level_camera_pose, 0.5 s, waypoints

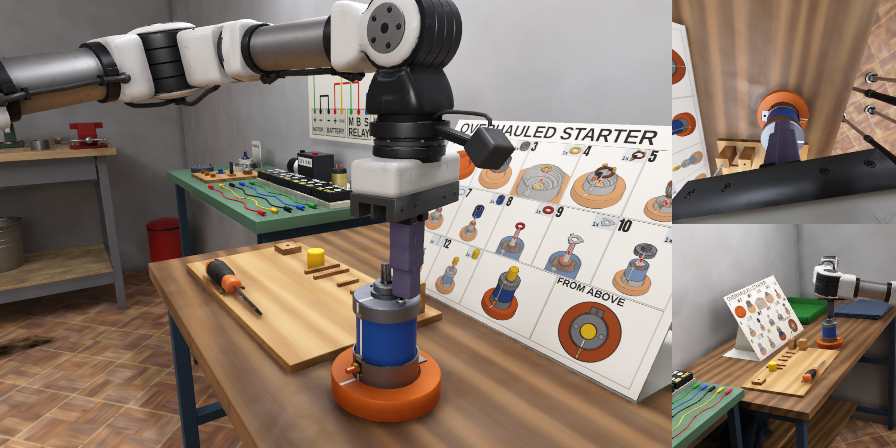R 64 167 414, 0 100 -1, -65 0 -76, 0. Camera 298, 0 25 97, 100 2 0
R516542353500600499435500424000

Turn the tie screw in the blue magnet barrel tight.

R516544354500600499449500414000
